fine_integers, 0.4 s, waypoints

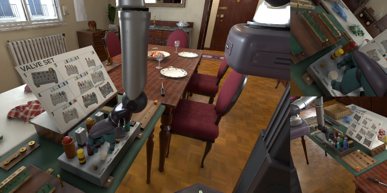R 477 219 106, 1 -2 -100, 94 34 1, 21, tips 15 22 124, 15 72 125, 6 43 72, -10 40 65, -21 39 59. Base. Camera 183 541 558, 34 -81 -49, -92 -40 2
47652,21925,10573,17882,25542,-126,2080,1491,2191,12408,1502,7199,12529,630,4342,7221,-1007,3987,6497,-2141,3898,5918,0,0,0

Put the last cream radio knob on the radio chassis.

50162,17025,18282,20594,23889,405,2058,1483,2225,12408,1460,7197,12526,605,4339,7348,-1017,3999,6556,-2090,3876,5952,-5,-8,0
